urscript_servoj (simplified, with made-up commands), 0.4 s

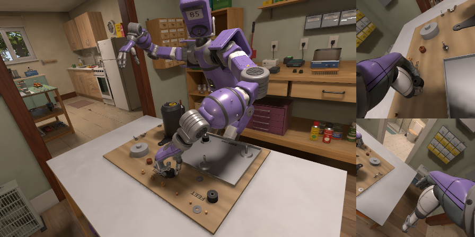R joints 125 68 -61 115 94 -88 24, 458 -238 352, 0 0 -100, 91 42 0, 96, tips 15 -12 123, 21 106 124, 4 106 125, -13 107 122. L joints 83 65 -63 67 109 -53 -54, 555 419 26, 1 0 -100, -76 65 0, 25, tips 15 -28 124, 24 -68 125, 6 -68 125, -10 -40 63. Torso joints 414. Base. Camera 725 910 454, -39 -83 -40, -88 47 -13
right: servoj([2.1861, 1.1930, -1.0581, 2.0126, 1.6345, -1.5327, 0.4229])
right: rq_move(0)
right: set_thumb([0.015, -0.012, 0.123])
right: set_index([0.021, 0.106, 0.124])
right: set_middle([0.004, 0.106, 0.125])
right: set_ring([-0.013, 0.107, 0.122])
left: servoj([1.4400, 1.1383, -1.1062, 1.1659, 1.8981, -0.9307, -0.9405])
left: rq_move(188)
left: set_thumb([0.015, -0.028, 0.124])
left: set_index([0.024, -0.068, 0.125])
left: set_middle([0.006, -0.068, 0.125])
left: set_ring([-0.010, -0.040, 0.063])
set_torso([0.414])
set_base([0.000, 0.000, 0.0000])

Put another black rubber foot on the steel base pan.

left: servoj([1.4428, 1.1407, -1.1053, 1.1696, 1.8963, -0.9338, -0.9365])
left: rq_move(229)
left: set_thumb([0.016, -0.037, 0.122])
left: set_index([0.023, -0.061, 0.124])
left: set_middle([0.006, -0.064, 0.123])
left: set_ring([-0.010, -0.042, 0.058])
